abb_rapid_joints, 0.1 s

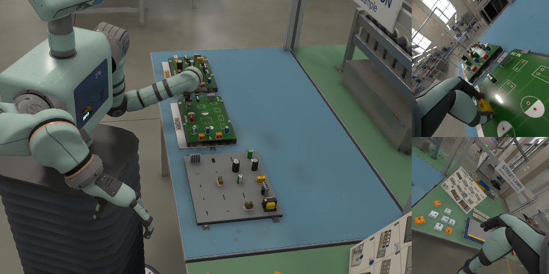R joints 54 131 -42 118 133 -62 32, 365 -435 422, 0 0 -100, 100 0 0, 81, tips 13 -10 103, 18 89 104, 3 90 105. L joints -10 13 33 117 30 -136 127, 185 551 36, -2 2 -100, 45 -89 -2, 13, tips 12 -21 105, 13 -56 105, 5 -37 56. Torso joints 311. Base. Camera 635 -942 1040, -19 78 -60, 96 27 4
T_ROB_R: MoveAbsJ [53.9,131.0,-41.6,118.0,132.7,-62.1,32.4], vmax, fine, tool0;
T_ROB_R: g_MoveTo 80.6;
T_ROB_R: Set_thumb [12.6,-10.3,103.3];
T_ROB_R: Set_index [17.8,89.0,104.3];
T_ROB_R: Set_middle [3.4,89.6,105.3];
T_ROB_L: MoveAbsJ [-9.9,12.8,33.5,116.6,30.3,-136.5,127.1], vmax, fine, tool0;
T_ROB_L: g_MoveTo 13.0;
T_ROB_L: Set_thumb [12.0,-20.7,104.6];
T_ROB_L: Set_index [12.7,-55.9,105.4];
T_ROB_L: Set_middle [5.3,-36.8,55.7];
Set_torso [310.8];
Set_base [0.0,0.0,0.0];

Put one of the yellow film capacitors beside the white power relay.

T_ROB_L: MoveAbsJ [-9.9,12.8,33.6,116.6,30.4,-136.5,127.1], vmax, fine, tool0;
T_ROB_L: g_MoveTo 0.0;
T_ROB_L: Set_thumb [12.6,-24.7,104.1];
T_ROB_L: Set_index [12.7,-52.4,104.9];
T_ROB_L: Set_middle [5.3,-36.8,54.7];
Set_base [0.0,-0.2,0.0];
